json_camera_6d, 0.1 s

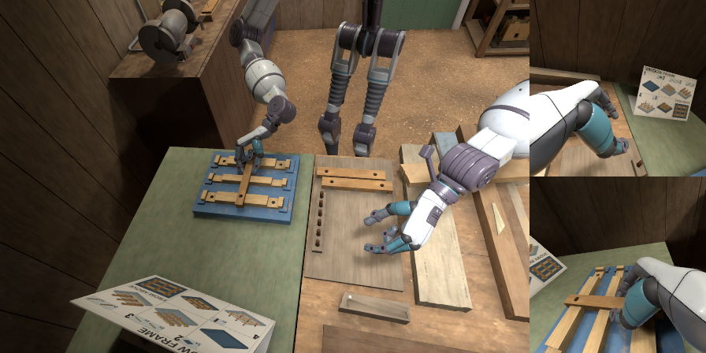R -62 -26 1073, -3 99 14, -97 -6 25, 10, tips 21 37 153, 23 80 154, 9 55 79. L 260 140 697, -62 34 70, 18 -81 56, 28, tips 22 -24 153, 22 -92 155, 9 -55 93. Camera 892, -13 -60 -79
{"right": {"position": [-0.062, -0.026, 1.073], "rotation": [-0.260, 0.125, -0.958, -0.965, -0.064, 0.254], "gripper": 0.010, "thumb": [0.021, 0.037, 0.153], "index": [0.023, 0.080, 0.154], "middle": [0.009, 0.055, 0.079]}, "left": {"position": [0.260, 0.140, 0.697], "rotation": [-0.759, -0.477, -0.444, 0.184, -0.811, 0.556], "gripper": 0.028, "thumb": [0.022, -0.024, 0.153], "index": [0.022, -0.092, 0.155], "middle": [0.009, -0.055, 0.093]}}

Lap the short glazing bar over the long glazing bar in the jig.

{"right": {"position": [-0.061, -0.023, 1.078], "rotation": [-0.260, 0.124, -0.958, -0.965, -0.064, 0.253], "gripper": 0.000, "thumb": [0.024, 0.052, 0.149], "index": [0.025, 0.066, 0.150], "middle": [0.009, 0.055, 0.079]}, "left": {"position": [0.260, 0.140, 0.697], "rotation": [-0.759, -0.477, -0.444, 0.184, -0.811, 0.556], "gripper": 0.028, "thumb": [0.022, -0.024, 0.153], "index": [0.022, -0.092, 0.155], "middle": [0.009, -0.055, 0.093]}}
